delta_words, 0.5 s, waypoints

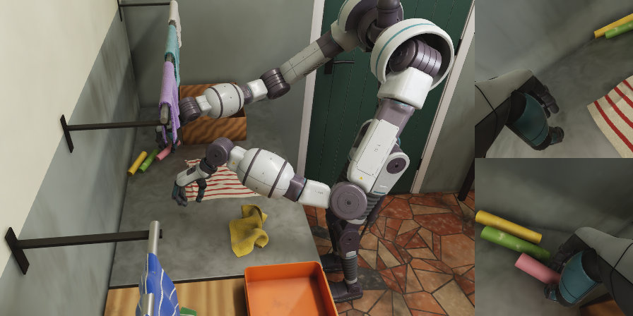R -317 1075 1501, 0 100 0, -87 0 50, 25, tips 22 35 153, 30 81 155, 6 81 154. L -178 1035 1121, 1 100 0, 99 -1 10, 29, tips 21 -33 153, 30 -83 154, 6 -83 154. Base. Camera 1913, 0 60 80, 100 1 0

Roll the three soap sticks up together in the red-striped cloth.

R right 29 up 27 near 20 ccw 4 close 15t501507498i500495499m500497499 L right 0 open 1t500500500i500499500m500500500 B500500500
